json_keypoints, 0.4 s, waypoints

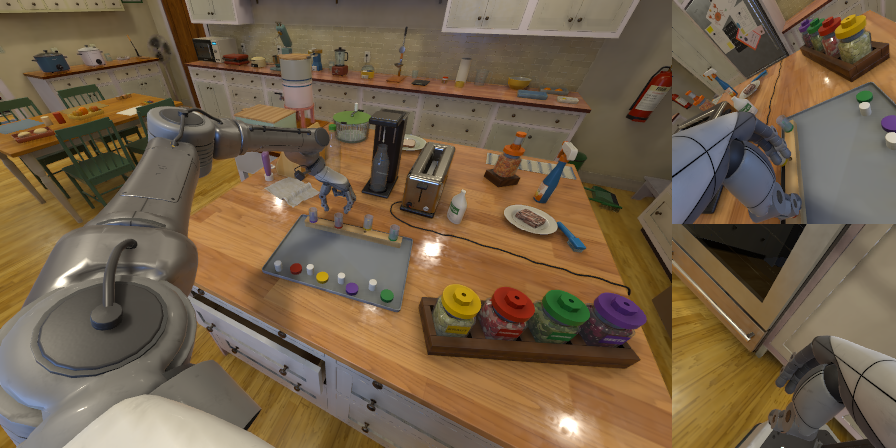R -20 -318 472, 0 0 -100, -93 -37 0, 30, tips 15 28 134, 25 74 135, 6 74 135, -11 74 131. L 699 453 1078, -1 0 -100, -57 82 1, 47, tips 13 -19 134, 25 -83 135, 7 -82 135, -11 -43 71. Base. Head 35 40. Camera 123 51 1602, 63 44 -65, 57 -82 0
{"right": {"points": [-20.0, -318.1, 592.1, 3.5, -308.4, 472.2, -42.7, -327.0, 472.0], "thumb": [14.8, 27.8, 134.1], "index": [24.5, 73.6, 135.0], "middle": [6.4, 74.1, 135.2], "ring": [-11.2, 74.0, 131.3]}, "left": {"points": [700.4, 452.9, 1197.9, 679.9, 480.5, 1078.2, 718.4, 425.5, 1077.7], "thumb": [13.4, -19.0, 134.0], "index": [25.2, -82.5, 135.5], "middle": [6.6, -82.1, 135.1], "ring": [-10.7, -43.4, 71.1]}, "base": [0.0, 0.0, 0.000], "head": [0.612, 0.699]}

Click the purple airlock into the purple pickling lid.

{"right": {"points": [-20.0, -318.4, 592.1, 3.5, -308.6, 472.2, -42.6, -327.2, 472.0], "thumb": [14.6, 27.6, 134.1], "index": [24.7, 73.6, 134.6]}, "left": {"points": [724.3, 551.3, 1181.9, 694.0, 565.3, 1061.8, 755.1, 537.8, 1061.9], "thumb": [13.4, -18.7, 134.0], "index": [25.4, -82.7, 135.6], "middle": [6.8, -82.9, 135.2], "ring": [-10.9, -44.0, 70.4]}, "base": [0.0, -0.1, 0.000]}
